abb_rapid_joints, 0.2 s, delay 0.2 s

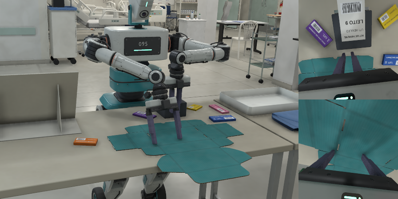R joints 95 14 -112 67 -94 57 -131, 649 -73 18, 37 6 -93, -15 99 0, 112. L joints 88 25 -89 102 -90 92 -100, 415 70 55, -4 2 -100, -5 100 2, 22. Torso joints 295. Base. Camera 1892 -665 607, -89 36 -29, 37 93 3
T_ROB_R: MoveAbsJ [95.1,14.0,-111.8,67.3,-94.2,57.4,-131.1], vmax, fine, tool0;
T_ROB_R: g_MoveTo 112.2;
T_ROB_L: MoveAbsJ [88.2,24.9,-89.1,101.9,-89.7,92.0,-99.9], vmax, fine, tool0;
T_ROB_L: g_MoveTo 22.5;
Set_torso [295.1];
Set_base [0.0,0.0,0.0];

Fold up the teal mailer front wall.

T_ROB_R: MoveAbsJ [93.1,13.5,-112.5,66.5,-95.0,56.0,-130.8], vmax, fine, tool0;
T_ROB_L: MoveAbsJ [83.7,24.1,-91.9,100.2,-93.4,88.4,-100.9], vmax, fine, tool0;
Set_torso [294.2];
Set_base [0.1,0.1,0.0];
